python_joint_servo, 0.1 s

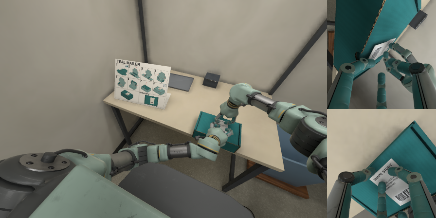R joints 82 10 -102 51 109 -79 -127, 658 -86 97, 15 3 -99, -96 -23 -15, 31, tips 0 -23 147, 20 13 148, -20 13 147. L joints 32 5 -62 100 5 -80 -36, 563 -88 117, 85 -26 -45, 44 84 34, 31, tips 0 24 147, 19 -13 146, -21 -12 146. Torso joints 421. Base. Camera 98 33 676, 62 29 -73, 42 -91 0
right.servo_j([1.424, 0.173, -1.774, 0.899, 1.906, -1.382, -2.224])
right.gripper.move(0.031)
right.move_thumb(0.000, -0.023, 0.147)
right.move_index(0.020, 0.013, 0.148)
right.move_middle(-0.020, 0.013, 0.147)
left.servo_j([0.558, 0.087, -1.090, 1.737, 0.094, -1.397, -0.621])
left.gripper.move(0.031)
left.move_thumb(0.000, 0.024, 0.147)
left.move_index(0.019, -0.013, 0.146)
left.move_middle(-0.021, -0.012, 0.146)
torso.move(0.421)
base.move(0.000, 0.000, 0.000)

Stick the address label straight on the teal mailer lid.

right.servo_j([1.419, 0.176, -1.773, 0.898, 1.901, -1.374, -2.230])
right.gripper.move(0.033)
right.move_thumb(0.000, -0.023, 0.146)
right.move_index(0.023, 0.013, 0.148)
left.servo_j([0.559, 0.087, -1.091, 1.734, 0.091, -1.394, -0.620])
left.gripper.move(0.033)
left.move_index(0.022, -0.013, 0.147)
left.move_middle(-0.020, -0.012, 0.146)
